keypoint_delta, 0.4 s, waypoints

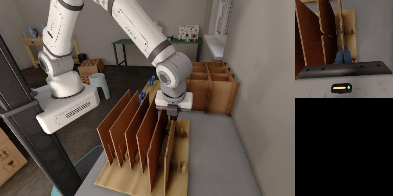R 80 330 405, 9 94 34, 96 0 -27, 3. Base. Camera 502, -3 52 86, 100 6 0

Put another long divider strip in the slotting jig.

R500345506504500498496500500 B500500500
